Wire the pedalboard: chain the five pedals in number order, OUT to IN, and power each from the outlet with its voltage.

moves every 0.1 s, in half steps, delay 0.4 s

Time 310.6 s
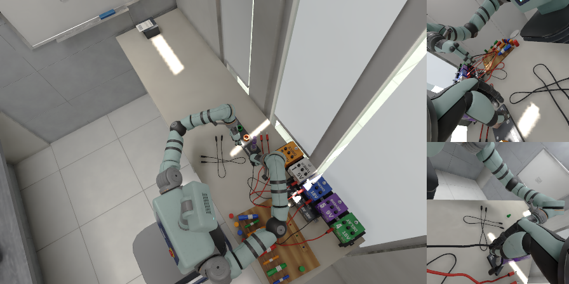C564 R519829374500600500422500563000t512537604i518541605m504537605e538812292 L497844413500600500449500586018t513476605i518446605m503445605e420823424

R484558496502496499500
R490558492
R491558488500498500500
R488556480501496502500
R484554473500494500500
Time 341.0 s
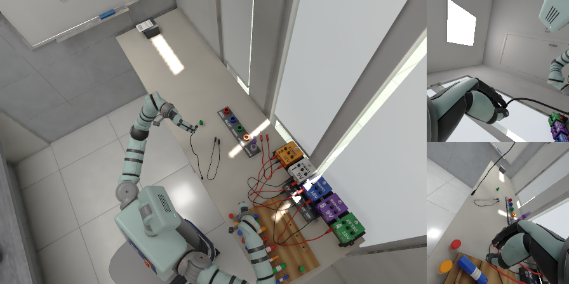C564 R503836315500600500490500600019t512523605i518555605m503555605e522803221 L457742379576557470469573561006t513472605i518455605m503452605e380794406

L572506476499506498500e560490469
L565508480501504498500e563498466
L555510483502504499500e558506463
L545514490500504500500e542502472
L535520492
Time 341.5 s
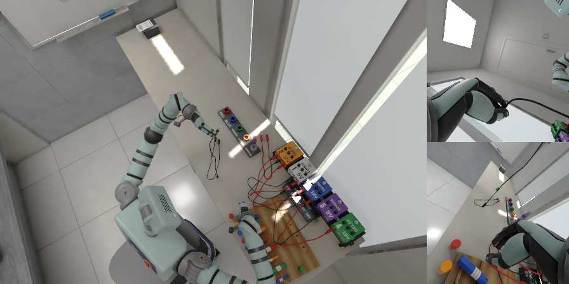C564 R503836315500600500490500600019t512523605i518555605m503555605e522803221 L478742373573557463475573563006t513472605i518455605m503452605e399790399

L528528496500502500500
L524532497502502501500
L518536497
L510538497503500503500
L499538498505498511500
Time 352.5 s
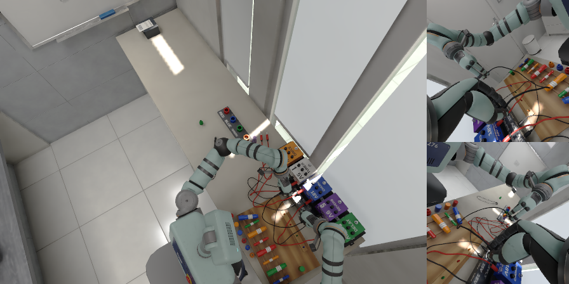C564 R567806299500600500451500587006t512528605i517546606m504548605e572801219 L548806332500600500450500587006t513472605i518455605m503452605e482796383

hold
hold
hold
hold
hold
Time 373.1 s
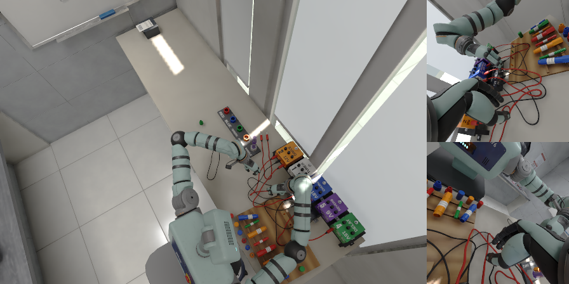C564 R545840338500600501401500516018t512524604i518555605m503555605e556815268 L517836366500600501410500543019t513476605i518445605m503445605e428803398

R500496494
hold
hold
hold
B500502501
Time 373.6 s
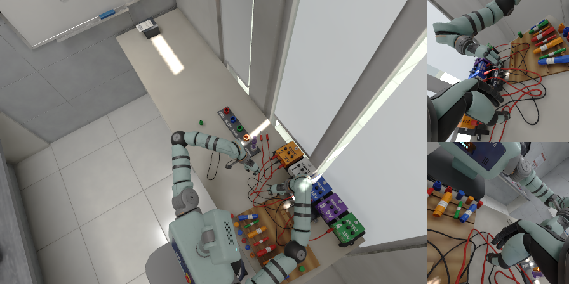C564 R545840338500600501401500516018t512524604i518555605m503555605e556815268 L517836366500600501410500543019t513476605i518445605m503445605e428803398

B500510503
B499520506
B498530509
B498540512
B498549515
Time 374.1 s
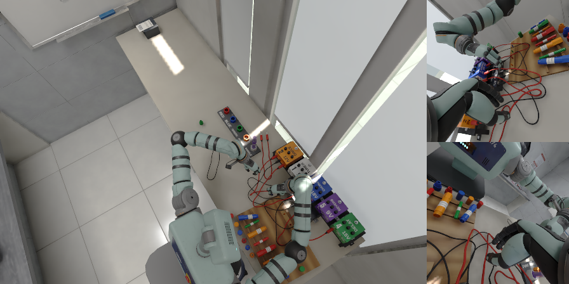C564 R545840338500600501401499515018t512524604i518555605m503555605e557815268 L517836366500600501409499542019t513476605i518445605m503445605e427803398

B497556517
B497560518
B497564520
B496566521
B496566520
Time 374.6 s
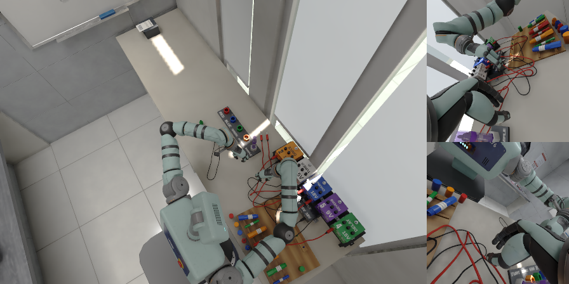C564 R530840360500600501401499511018t512524604i518555605m503555605e546815288 L500836387500600501408499538019t513476605i518445605m503445605e412803412

B496564520
B497560519
R500498494500500500500 B497555517
B497549515
B498540512
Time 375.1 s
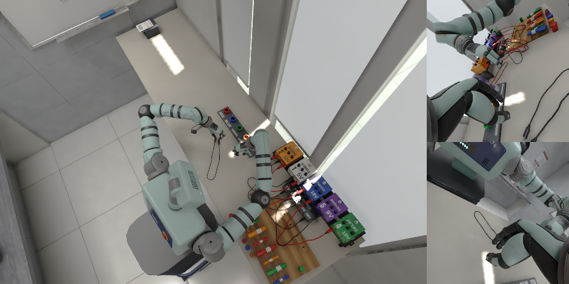C564 R501840396500600501400500504018t512524604i518555605m503555605e524815324 L470836421500600500405500531019t513476605i518445605m503445605e381803439

B499531510
R504496493 B499521507
B499511503
hold
hold
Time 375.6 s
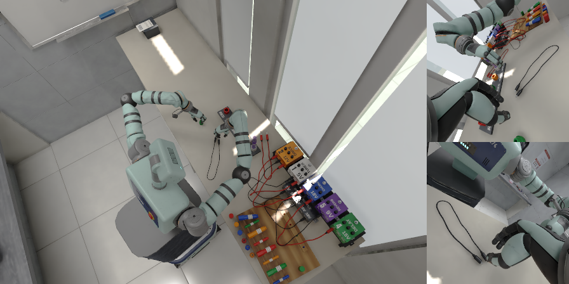C564 R478840422500600500400500498018t512524604i518555605m503555605e504815353 L445836445500600500403500526019t513476605i518445605m503445605e354803459

hold
hold
hold
hold
hold
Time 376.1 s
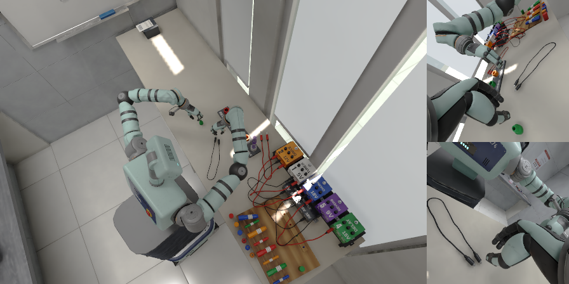C564 R475840424500600501400500497018t512524604i518555605m503555605e499815358 L442836447500600501403499525019t513476605i518445605m503445605e348803462

hold
hold
R499502496
R499528498
R502556499
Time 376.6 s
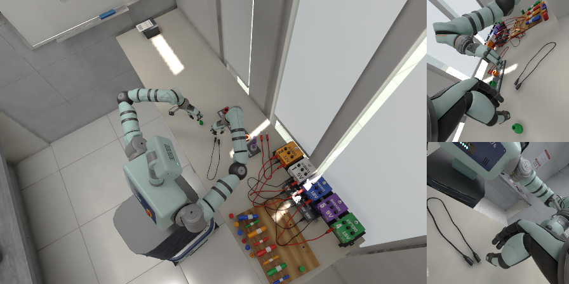C564 R475840425500600500400500497018t512524604i518555605m503555605e499815359 L442836448500600501403500525019t513476605i518445605m503445605e348803462

R499578502500498500500
R495584505
R489562507
R487534506
R490512503
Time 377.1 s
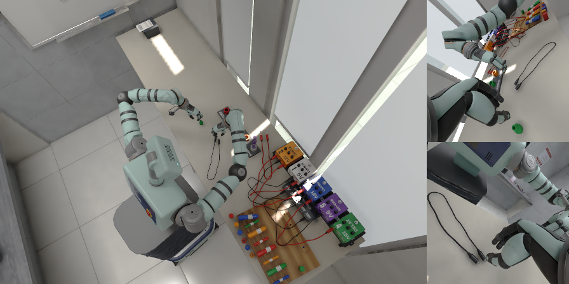C564 R475849425500600500400500497018t512524604i518555605m503555605e499820358 L442836448500600501403500525019t513476605i518445605m503445605e348803462

hold
R501498496
R501498496
hold
hold
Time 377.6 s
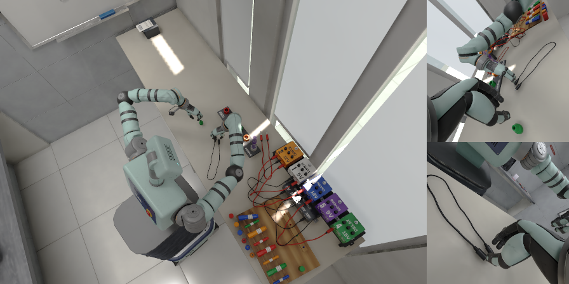C564 R473861428500600500400500496018t512524604i518555605m503555605e495828360 L442836448500600501403500525019t513476605i518445605m503445605e348803462

R500510485500502500500
R502526477
R501536481500502500500
R500538492
R499528496
R499514498t500503500i500498500m500498500
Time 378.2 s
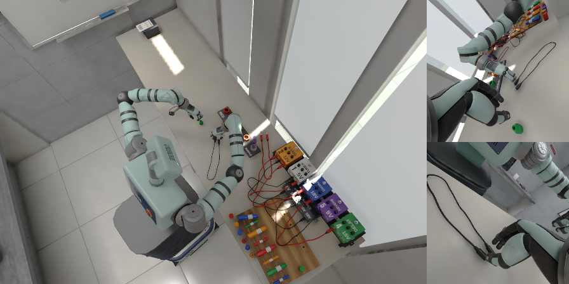C564 R473863427500600500400500496018t512524604i518555605m503555605e496829358 L442836448500600501403500525019t513476605i518445605m503445605e348803462

R499504496t500505500i500496500m500496500
Rt500505500i500496500
Rt500505500i500496500m500496500
Rt500505500i500496500m500496500
Rt500500499i500496500m500501500
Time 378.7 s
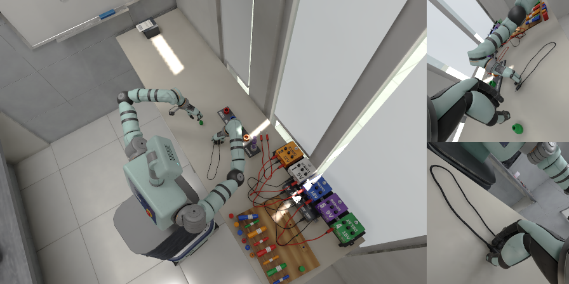C564 R473871425500600500400500497017t513524604i518554605m504554605e496835356 L442836448500600501403500525019t513476605i518445605m503445605e348803462

hold
Rt500506498i500498499m500498499
Rt501511497i500496498m500496499
Rt502514496i500494497m500495499
Ri499493497
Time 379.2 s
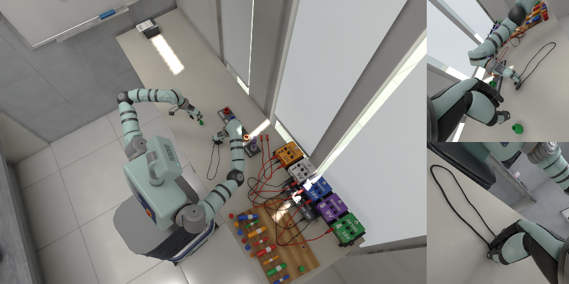C564 R473871424500600500400500497008t513529605i518549606m503550605e496835356 L442836448500600501403500525019t513476605i518445605m503445605e348803462

R499496498
R503482495
R510464491
R521448486500504500500
R532440479500510500500 L502498493
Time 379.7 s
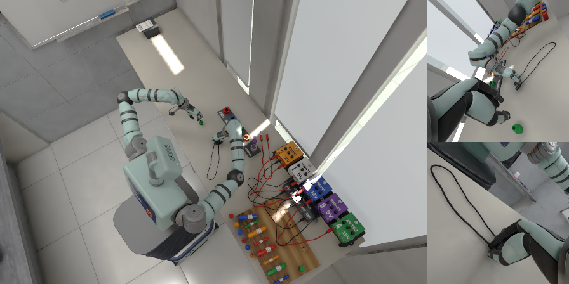C564 R473871424500600500400500497006t513531604i518548605m503550605e496835356 L442836448500600501403500525019t513476605i518445605m503445605e348803462

R538442473500518500500 L514510484
R543448467500526500500 L531524471500498500500
R548458464500534500500 L549538458500496500500
R548466464500538500500t500511497m500495498 L560548448500494500500
R539476469499530502500 L564552445
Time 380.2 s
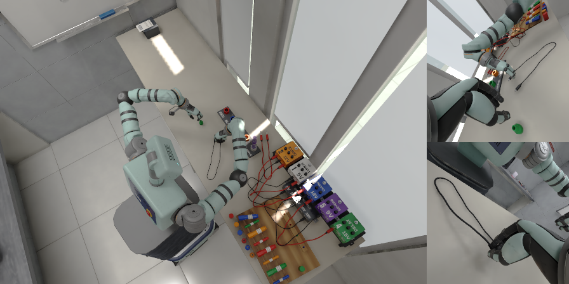C564 R477862422500600500400500501006t513531604i517548605m503550605e501830353 L442836447500600500403500525019t513476605i518445605m503445605e348803462

R525486479499520502500 L562554448499496498500
R511494489500510500500 L555554460499496498500
L547552475
L532540489
R498496499500500500500 L518528499
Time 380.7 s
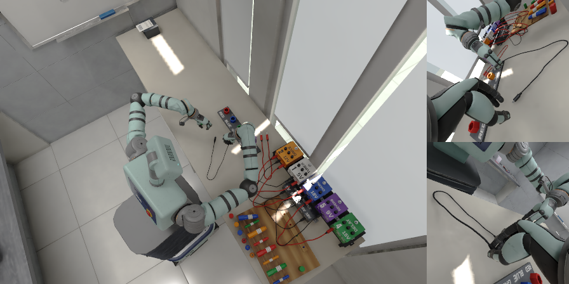C564 R490852414500600500405500530006t513531604i517548605m503549605e512828340 L455848437499600500402499522019t513476605i518445605m503445605e365814466

L509514502
hold
hold
hold
hold
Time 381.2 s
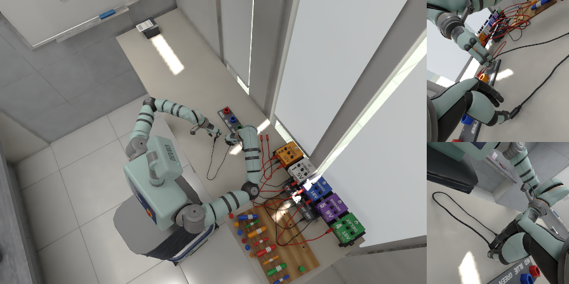C564 R491851413500600500406500534006t513531605i517548605m503549605e513828338 L467861431500600500402500520019t513476605i518445605m503445605e377825465

L498496499500498500500
R499498498
hold
R498498499
hold
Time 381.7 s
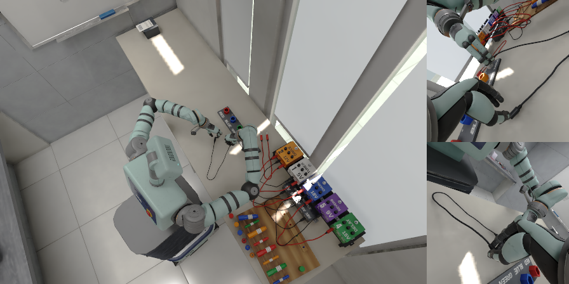C564 R491851413500600500406500534006t513531605i517548605m503549605e513828338 L467861431500600500402500520019t513476605i518445605m503445605e377825465

hold
L496512487
L496526476502498499500
L495536483
L496540493
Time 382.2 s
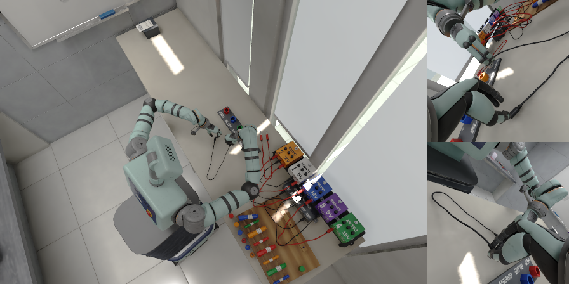C564 R491851413500600500406500534006t513531605i517548605m503549605e513828338 L467861431500600500402500519019t513476605i518445605m503445605e377825465

L499528496
Rt499511496i500493498 L499516498t500496500i500502500m500503500
Lt500494500i500504500m500506500
Lt500494500i500504500
Lt500493499i500505500m500506499
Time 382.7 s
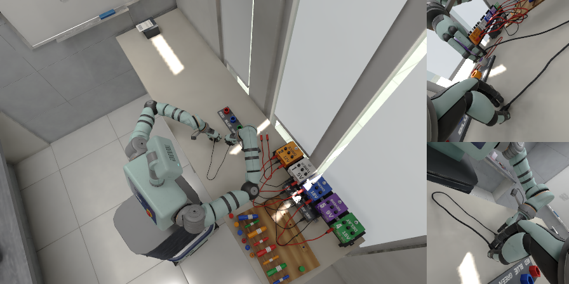C564 R491851413500600500406500534006t513531605i517548605m503549605e513828338 L466870428500600500402500518019t513476605i518445605m503445605e377830464

Lt500493499i500505500m500506499
Lt500498499i500505500m500501500
Li500505500
Lt500493498i500502499m500502499
Lt500488497i500504498m500504498
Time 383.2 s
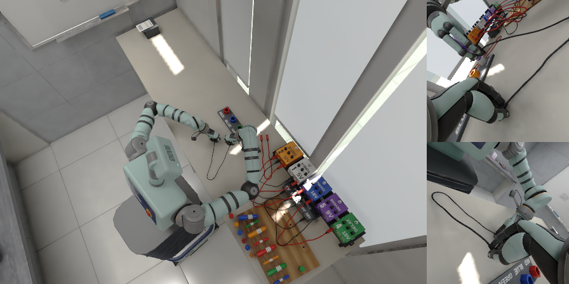C564 R491851413500600500406500534006t512531604i517548605m503549605e513828338 L466871428500600500402500518009t513472605i518450605m503451605e377831464

R499496498 Lt501484495i499506497m500506498
Lt501486495
R501494496 L499496498i499507497
R505482488500504500500 L501472498t501487496i500507497m501506497
R513466478500506500500 L501442496
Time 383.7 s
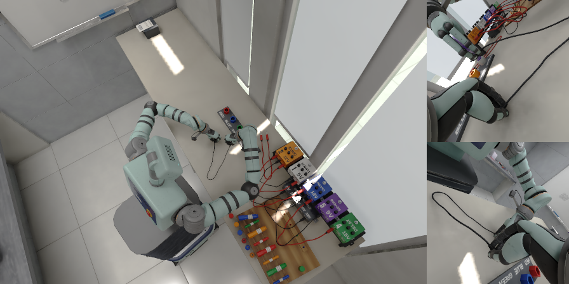C564 R491851413500600500406500534006t512530604i517548605m503549605e513828338 L466871428500600500402500518006t513471605i518452605m503452605e377832464

R521444463500512500500 L506412492500506500500
R529430453500518500500 L513394488500514500500
R535424447500524500500 L523388485500524500500
R539424446500528500500 L531388483500534500500
R547424444500528500500 L536390480500538500500e564460491
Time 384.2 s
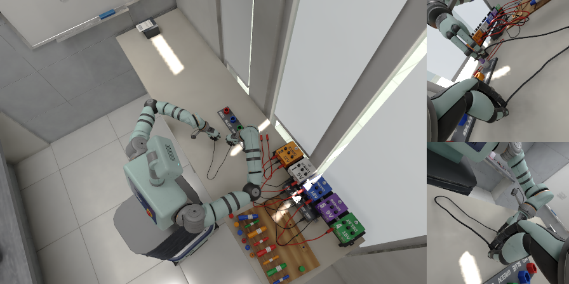C564 R493846410500600500407500537006t512531604i517548605m503549605e515826336 L467863428500600500402500519005t513470605i517452605m503452606e378828464

R551428443499528502500 L539394477500540500500
R554432440499530502500 L545400469500542500500
R558436438500530500500 L549406460500542500500
R558444440500526500500 L549416453500538500500
R554452446500524500500 L547428454499536498500
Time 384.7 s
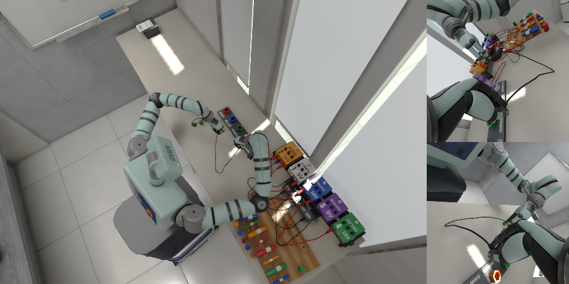C564 R505826396500600500419500559006t512531604i517548605m503549605e522815320 L475834424500600500411500546005t514470605i518452605m503452606e389813465

R543464459499518498500 L539448462499528498500
R528476474498512499500 L526466474499520498500
R513486488498506501500 L511482489
R501494498500502500500
Rt500511496m501495497
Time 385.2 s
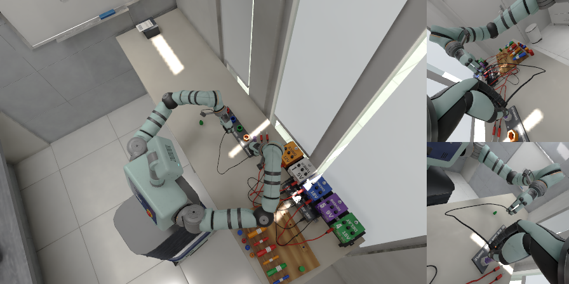C564 R521812380500600501437499578006t512530604i517548605m503549605e524804303 L489811413500600500434500575005t514470605i518452605m503452606e412800455

hold
hold
hold
R496496501
R494496502 L496498501
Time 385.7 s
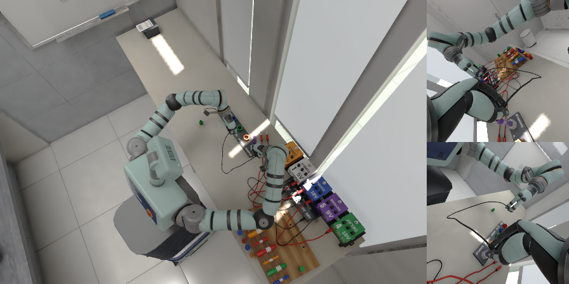C564 R524810378500600500440500580006t512530604i517548605m503549605e524802300 L491808411500600500439500579005t514470605i518452605m503452606e417798451

hold
L496496501
hold
hold
B500499500
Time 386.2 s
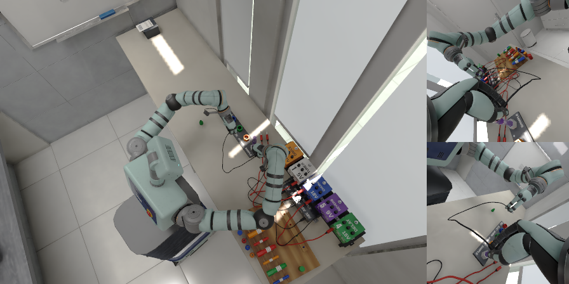C564 R523810378500600500440500580006t512530604i517548605m504549605e524802300 L491809411501600500438500579005t514470605i518452605m503452606e417798451

B500493498
B501483495
B501472493
B501463490
B501454488
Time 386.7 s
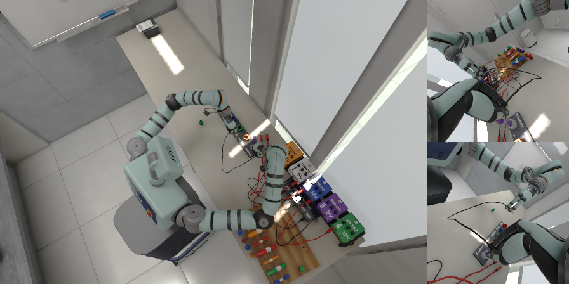C564 R523810378500600500440500580006t512530604i517548605m504549605e524802300 L492808411501600500438500579005t514470605i518452605m503452606e417798451

Rt501511496 B501447486
B501442484
B501438483
B501435482
Lt499488496 B501433482
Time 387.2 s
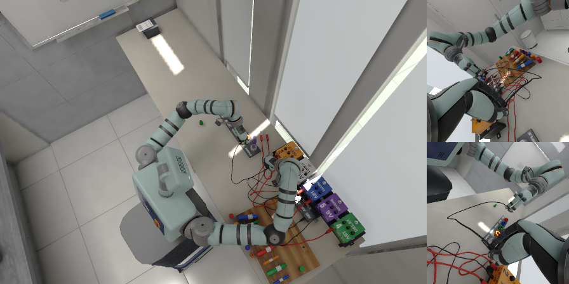C564 R538810359500600500443500582006t512530604i517548605m504549605e534802283 L507808393501600500441500581005t514470605i518452605m503452606e432798437

B501433482
B501435482
B501439483
B502444485
L493498506500500500500 B502451487
